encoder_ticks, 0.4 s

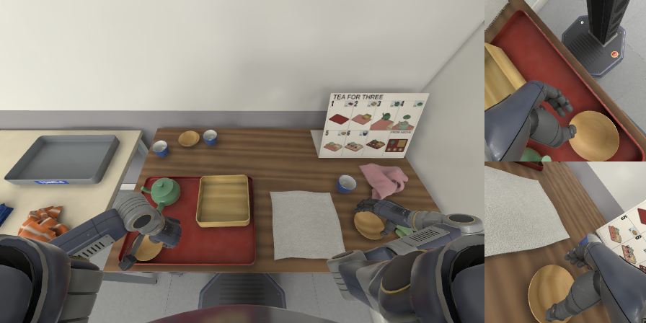R joints 51 19 22 78 31 -105 -100, 316 -474 55, 2 1 -100, 83 56 2, 90, tips 15 -6 125, 21 100 126, 4 99 125, -12 100 121, -28 98 106. L joints 91 59 -128 121 46 -78 -49, 242 272 79, 4 56 -83, 7 83 56, 21, tips 15 -29 124, 24 -64 125, 6 -65 125, -10 -40 66, -21 -39 59. Torso joints 679. Base. Head 0 54. Camera 105 0 730, 58 0 -81, 0 -100 0
2630,2268,2294,2932,2401,858,913,90,15,-6,125,21,100,126,4,99,125,-12,100,121,-28,98,106,3086,2716,589,3430,2569,1161,1486,21,15,-29,124,24,-64,125,6,-65,125,-10,-40,66,-21,-39,59,679,0,0,2048,2047,2668

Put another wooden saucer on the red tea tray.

2630,2268,2294,2932,2401,858,913,91,15,-6,124,21,100,126,4,99,125,-12,100,121,-28,100,105,3084,2717,594,3434,2572,1156,1489,21,15,-29,124,24,-64,125,6,-65,125,-10,-40,66,-21,-39,59,679,0,0,2048,2047,2668
